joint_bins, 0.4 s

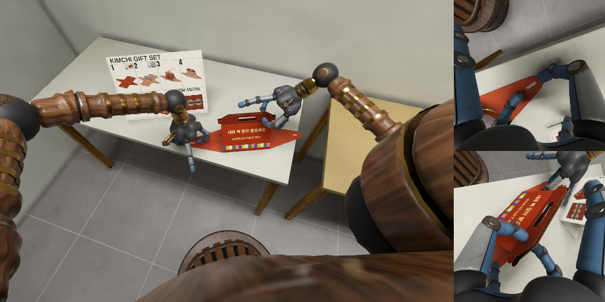R joints 88 56 -93 107 95 -76 25, 576 -328 937, 13 68 -72, 98 -19 0, 6, tips 0 -16 157, 130 0 169, 0 9 153, -130 0 169. L joints 19 79 -116 90 80 -61 -26, 630 -23 804, -1 -7 -100, 19 98 -7, 49, tips 0 35 164, 144 0 159, 0 -33 163, -145 0 159. Torso joints 396. Base. Camera 99 -23 1623, 47 -15 -87, -31 -95 0

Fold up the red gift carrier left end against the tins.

130 127 127 128 127 128 127 0 128 128 131 120 128 132 128 131 133 136 128 132 128 129 130 130 129 126 129 64 128 128 128 128 128 128 128 128 128 128 128 128 128 128 128 128
